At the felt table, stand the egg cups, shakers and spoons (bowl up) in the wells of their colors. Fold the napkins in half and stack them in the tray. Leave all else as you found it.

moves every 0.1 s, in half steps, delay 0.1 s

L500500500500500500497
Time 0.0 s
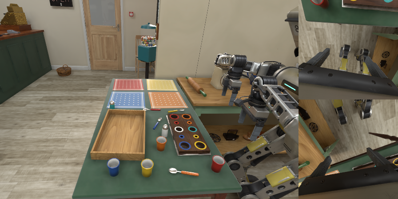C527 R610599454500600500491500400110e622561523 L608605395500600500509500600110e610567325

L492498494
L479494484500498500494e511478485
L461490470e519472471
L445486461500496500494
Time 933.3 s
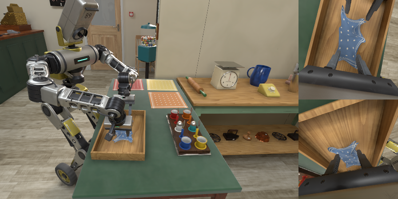C527 R470623403500591541400500501053e399564393 L469623433503592461400500494049e470594523

R505508504500498500500 L503508464
R503508503 L502510470
R501508503 L503508477
R499506502 L502506486
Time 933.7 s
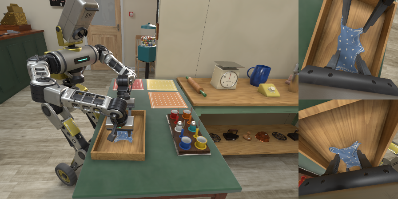C527 R471625403500591541400500500053e401565394 L469625425504592460400500491049e467593517

hold
hold
L500500500
hold
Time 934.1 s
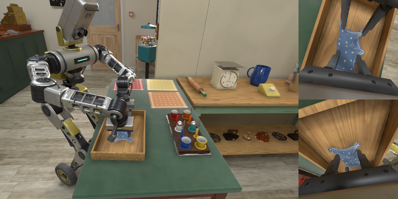C527 R471626404500591541400500500053e401566394 L469625423504591460400500491049e466592515

hold
hold
R500498500
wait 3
R500502500 L500504500
R500506500 L500506500
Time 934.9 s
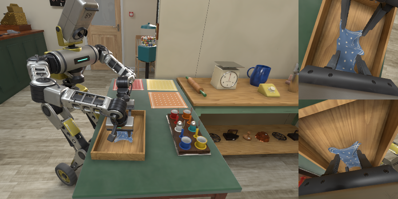C527 R471625404500591541400500500053e401565394 L469625423504591460400500491049e466592515

R500510500 L501510498500498500500
R500512500 L503512499
R502514501e501500503 L500514500
R502514501e501500503 L500514500
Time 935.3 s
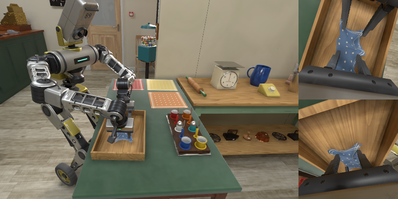C527 R471627404500591541400500500053e401566394 L470628423504591460400500490049e465593515

R500512500e504502502 L500512500
R500510500 L500510500
R500508500 L500506500
R500506500 L500506500
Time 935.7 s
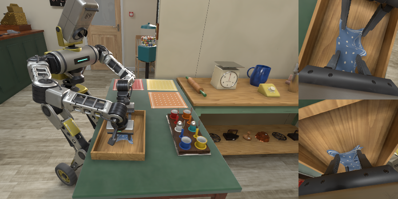C527 R471630404500591541400500500053e401567394 L470630423504591460400500490049e465594516

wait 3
R500506500 L500506500
R500510500 L500512500
R500516500 L500516500
R500522500 L500522500
R500528500 L500528500
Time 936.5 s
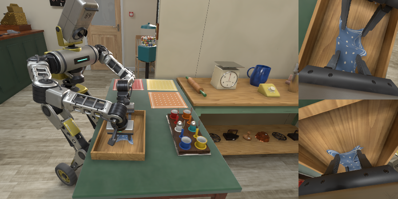C527 R471630404500591541400500500053e402567394 L470630423504591459400500490049e465595516

R500534500 L500534500502500501500
R500538500 L500538500
R500542500500500504500 L500542500504500502500
R500544500 L500544500
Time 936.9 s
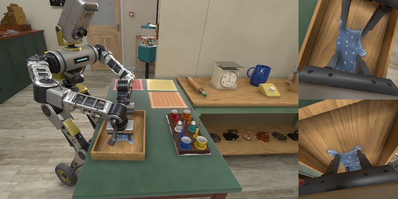C527 R471630404500591541400500500053e402568395 L470630423504590457400500490049e465595516

R500544500500500504500 L500546500
hold
R497546501
hold
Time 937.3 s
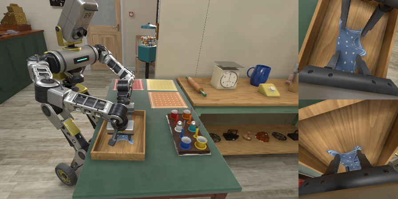C527 R471630404500591541400500500053e403568395 L470630423504590456400500490049e465596517

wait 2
L500546500507500503500
hold
R497544501499500506500
R497546501
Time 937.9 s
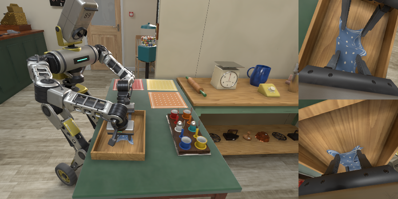C527 R471630404500591541400500500053e403568395 L470630423504590457400500490049e465596516

hold
L499546502
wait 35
R496548500
hold
hold
hold
hold
hold
hold
hold
hold
hold
hold
hold
R494548498 L498546499
R494548493498500506503 L499548497507502503503
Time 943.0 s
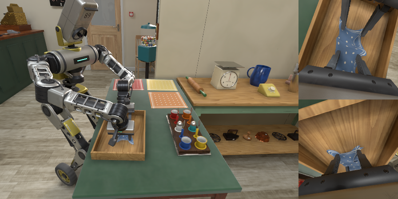C527 R472630404500591541400500500053e403568396 L470630423504590456401500490049e465596517

R493548491
R494550489 L499548497
R493550486 L500546496
R492550483496500505504 L498546495507502503503
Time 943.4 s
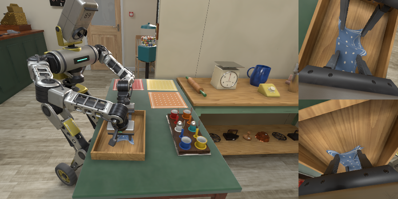C527 R472630403500591541400500499055e404568396 L470630422504590457400500491051e465596516

R491550481 L498548495
R491550481 L500548496507502503500
hold
hold
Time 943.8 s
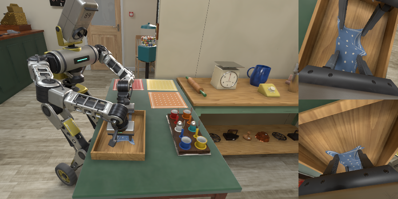C527 R472630403500591541400500499058e404569396 L469630422504590457400500492053e464595515

hold
hold
R492550483496500505503 L499548497506500502503
R491550481495500507503 L499550497
R491550481 L500550496508500501504
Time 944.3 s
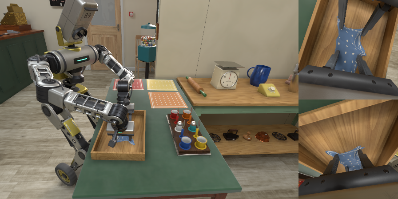C527 R472630402500591541400500499060e404569396 L469630422504590457400500492053e464595515

R490550478495502507500 L500552496508502501500
R491550476 L498552495508502501505
R491550476 L498550495
R491550476494500508504 L500550496508500501503
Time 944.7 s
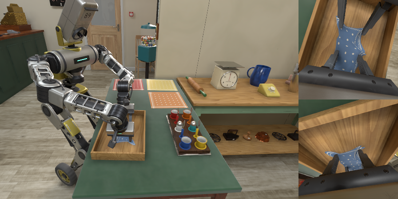C527 R472630401500591541400500499061e404569396 L469630421503591458400500493057e464594514

R489550476 L499550493
R490552478493502506500 L501552494506502501500
R490552478 L500552496
hold
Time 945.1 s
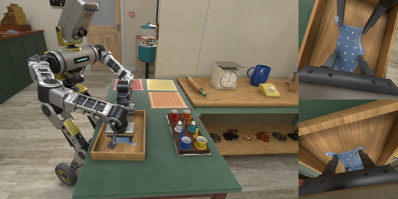C527 R472630400500591541400500499064e404569396 L469630420503591458400500493059e463594513

hold
hold
hold
R490550483494502508503 L501552498508500501503
R489550480494502508503 L501550498507500503503
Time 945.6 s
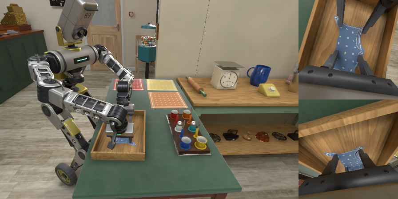C527 R471630399500592540400500499064e404569396 L469630420503591458400500494059e463594513

R490552478 L501550498
R491550476 L500552496
R489552476494502508503 L500552496507502503503
R489552476 L500552496
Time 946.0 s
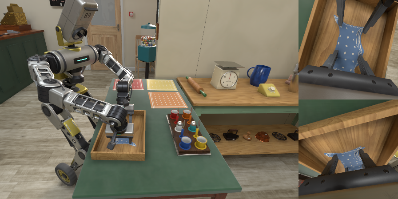C527 R471630398500592540400500499066e405569397 L469630420503591458400500494061e463594513

R489552476494502508503 L500552496507500503503
R489552476 L501552494507500503500
R489552476
hold
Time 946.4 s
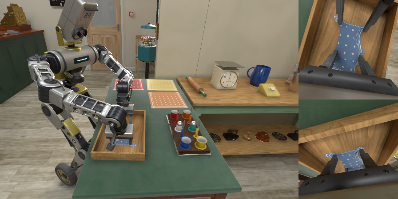C527 R471630397500592540400500499069e405569397 L469630419502591459400500495064e463593512

hold
L501550498
hold
R488550482494502508503 L501550498507500503503
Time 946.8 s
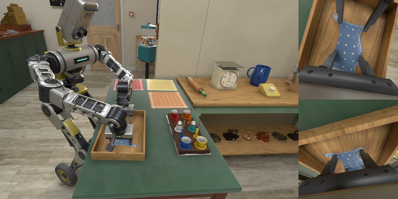C527 R471630396500592540400500499069e405569397 L469630419502591459400500495064e463593511

R488552477 L499552497
R489552476494502508503 L500552496507502503504
R489550476 L500550496
R489552476492502508503 L500550496507502503504
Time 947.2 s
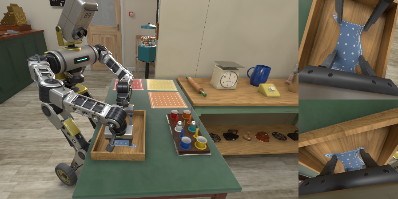C527 R471630395500592539400500499071e405569397 L469630418502591459400500496066e462593511

R487552475 L500552496
R488552473494502508504 L500550496507500503503
R488550473 L500550496507500503500
R489550476494502508500 L502550496
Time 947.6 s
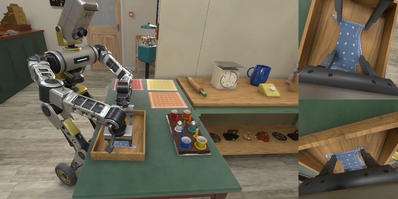C527 R471630393500592538400500499075e405569397 L468630418502591459400500496070e462592510

hold
hold
hold
hold
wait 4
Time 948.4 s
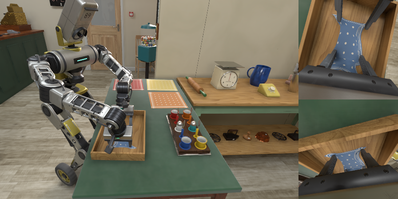C527 R471630393500593538400500499075e406569397 L468630417501591459400500497070e461592509

L502550501
hold
hold
hold
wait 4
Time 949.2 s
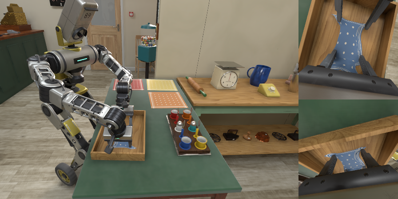C527 R470630392500593538400500499075e405569397 L468630417501591459400500497070e461592509

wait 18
L503552508
hold
hold
hold
hold
L503552508
hold
hold
hold
hold
hold
hold
L503552508510500502503
R491552490 L504554511
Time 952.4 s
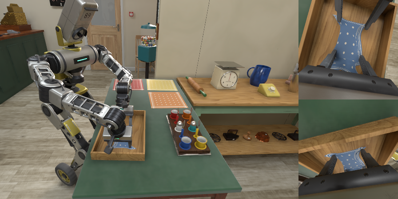C527 R470630392500593537400500499075e405569397 L468630416501591458400500497070e461592509

R491552490497502507503 L503554514512500503503
L502556516
R490554489494502508504 L503556519513500501503
L504556521
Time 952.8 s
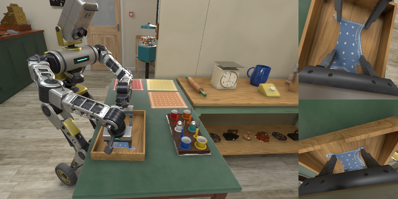C527 R470630392500593537400500499076e405569397 L468630416501591457400500497072e462592510

R490552489496502509504 L504558521514500502504
L504558521
R490552487 L503558523
R490552487494502508500
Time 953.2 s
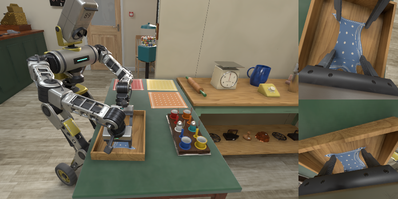C527 R470630392500593537400500499079e405569397 L468630417501590457400500498076e462593511

hold
hold
hold
R490552487497502507503 L505558518516500503503
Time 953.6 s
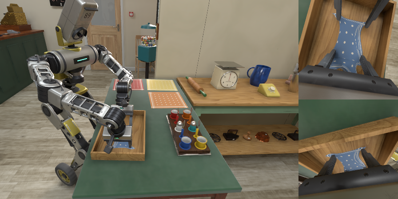C527 R470630392500593536400500499079e405569397 L468630418501590457400500497076e462594512

L506558520
R491554485494502508504 L506558522515500500503
L507558525
R491554485495502507504 L505558524515500500503
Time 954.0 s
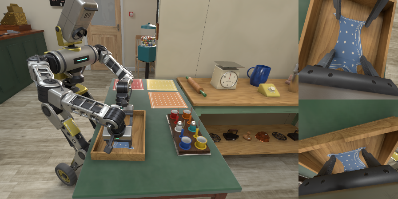C527 R470630392500593536400500499080e405569397 L468630419501590457400500498078e463594512

R489552484 L505558524517500501500
R489552484494502508504 L505558524517500501503
L506560527
L506560527
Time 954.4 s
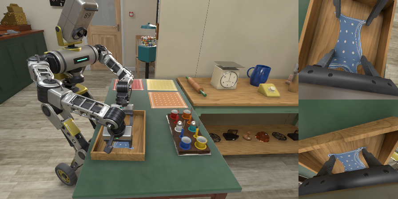C527 R470630392500593536400500499083e404569396 L468630419501591458400500498080e463594513

hold
hold
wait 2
R490552483495502507503 L506560522517500501504
L507560525
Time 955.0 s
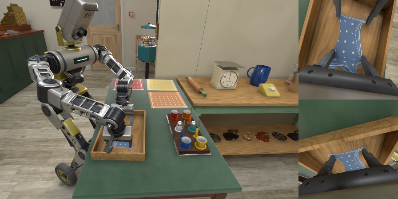C527 R470630392500593536400500499083e404569396 L467630420501590457400500498080e463595514

R488552482493502506504 L506560527518502503503
L507560529
R488552482493500506500 L507560529519498502504
L508560527
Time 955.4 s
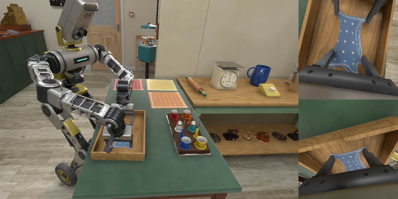C527 R470630392500594535400500500086e404568396 L467630422500591458400500500085e464595514

R488554482493500506504 L508560527516498503503
L508560527516500503500
R487552479 L508560527
hold
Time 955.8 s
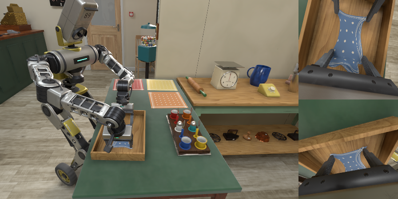C527 R470630392500594535400500499088e404568396 L467630422500591458400500500086e464595515

hold
hold
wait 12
R490552478
hold
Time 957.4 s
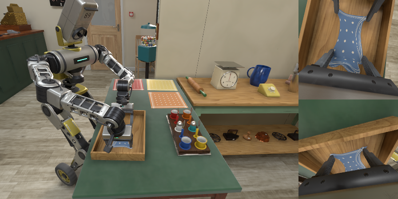C527 R470630392500594535400500499088e404568396 L467630423500591458400500501086e464595516

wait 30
R490552478
R489552480 L510560517517498501500
L509560515
R490552483 L510560513
R491552485495502507497 L509560510
R490552487 L509558508
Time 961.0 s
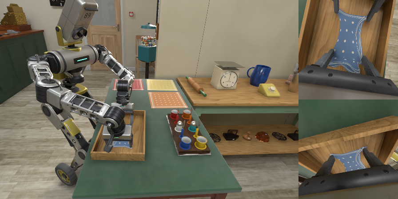C527 R470630392500594535400500499088e404568396 L467630423500591459400500501086e464595515

R490552489 L509558504514498502497
R491552492495500507500 L510556502
L508556501
R490552493 L507554499
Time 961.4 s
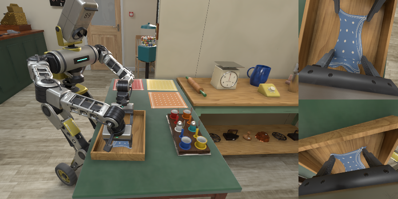C527 R470630392500594534400500499085e403568396 L467630423500592462400500501083e464594514

R491552496 L507554499508498501500
hold
L508554501508498501503
L506554501508498501503
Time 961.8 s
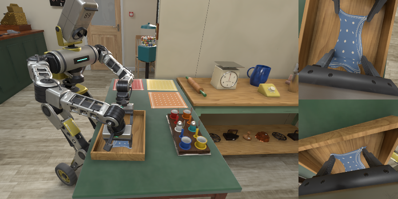C527 R470630392500594533400500500085e403568395 L467630422500593462400500501082e463593513

hold
hold
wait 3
R491550496499500506497 L506554502506498501497
L506552501
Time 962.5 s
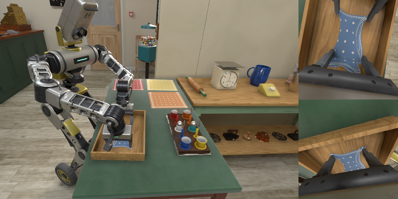C527 R470630392500595532400500500085e403568395 L467630422500593463400500501084e463593512

R491548496500500509500 L507550499
hold
R490548498501500507497 L506548496
R489548500500500509490 L507548494
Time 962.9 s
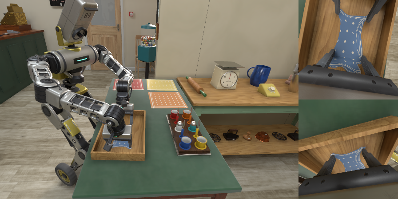C527 R470630392500595533400500500080e403568395 L467630422500593463400500500081e463593512

L507548494506498501497
R491548500499500508507 L507548494
L505548493
hold
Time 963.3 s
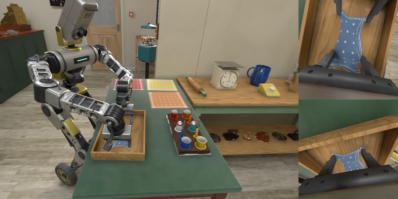C527 R469630392500595532400500500079e402568395 L467630421500593464400500500078e462592511

hold
hold
hold
hold
L505546498
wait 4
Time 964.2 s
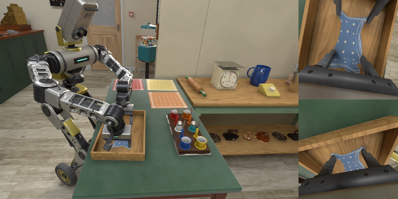C527 R469630392500595532400500500079e402568395 L468630420500593464400500500078e462592510

hold
hold
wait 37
R492542503502498505500 L506540502
R492536503 L505534504
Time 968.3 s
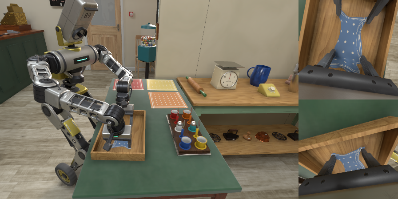C527 R469630392500595531400500500079e402568395 L468630420500593463400500500078e462592510

R492534503 L504530506
R492532503 L506528507
hold
R493530501
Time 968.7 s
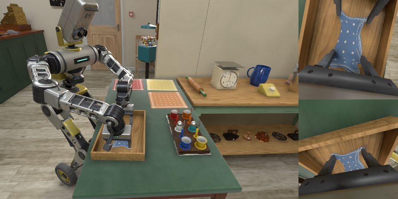C527 R469630392500595532400500500079e402568394 L468630420500593464400500500078e463592511

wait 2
L506526507
R493528501
R493524501 L504522506
R493522501 L504520506
R493520501 L505516504
R496516500 L505514504
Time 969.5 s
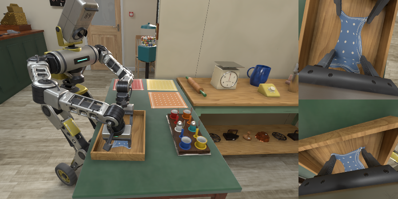C527 R469630392500595532400500500079e401567394 L468630421500593464400500500078e463592511

R496514500 L505512504
R496510500 L505508504
R496508500 L503506503
R496506500 L503502503
